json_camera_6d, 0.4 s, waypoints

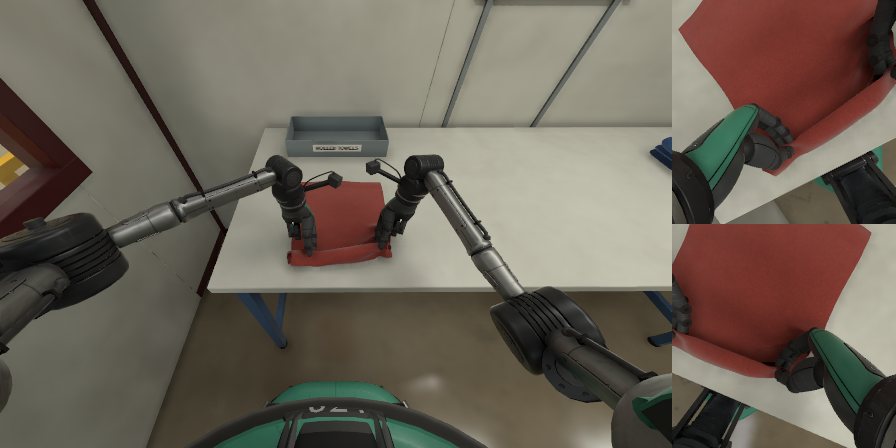R 117 52 620, -26 96 10, 0 -11 99, 2, tips 15 39 124, 23 56 125, 7 55 124, -10 43 56, -22 42 51. L -68 68 612, 10 98 16, -3 17 -99, 2, tips 16 -38 124, 23 -55 125, 6 -55 124, -10 -43 56, -22 -42 51. Base. Head 0 46. Camera 1340, 0 -64 -77
{"right": {"position": [0.117, 0.052, 0.620], "rotation": [-0.964, -0.262, -0.033, -0.005, -0.109, 0.994], "gripper": 0.002, "thumb": [0.015, 0.039, 0.124], "index": [0.023, 0.056, 0.125], "middle": [0.007, 0.055, 0.124], "ring": [-0.010, 0.043, 0.056], "little": [-0.022, 0.042, 0.051]}, "left": {"position": [-0.068, 0.068, 0.612], "rotation": [0.995, -0.095, -0.043, -0.027, 0.166, -0.986], "gripper": 0.002, "thumb": [0.016, -0.038, 0.124], "index": [0.023, -0.055, 0.125], "middle": [0.006, -0.055, 0.124], "ring": [-0.010, -0.043, 0.056], "little": [-0.022, -0.042, 0.051]}, "base": [0.000, 0.000, 0.000], "head": [-0.001, 0.799]}

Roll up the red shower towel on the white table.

{"right": {"position": [0.117, 0.058, 0.617], "rotation": [-0.963, -0.266, -0.036, 0.000, -0.132, 0.991], "gripper": 0.000, "thumb": [0.018, 0.060, 0.115], "index": [0.021, 0.047, 0.121], "middle": [0.006, 0.047, 0.120], "ring": [-0.010, 0.043, 0.056], "little": [-0.022, 0.042, 0.051]}, "left": {"position": [-0.068, 0.069, 0.612], "rotation": [0.995, -0.095, -0.044, -0.027, 0.175, -0.984], "gripper": 0.000, "thumb": [0.018, -0.060, 0.115], "index": [0.021, -0.045, 0.121], "middle": [0.005, -0.047, 0.120], "ring": [-0.010, -0.042, 0.056], "little": [-0.022, -0.042, 0.051]}, "base": [0.000, 0.000, 0.000], "head": [-0.001, 0.799]}
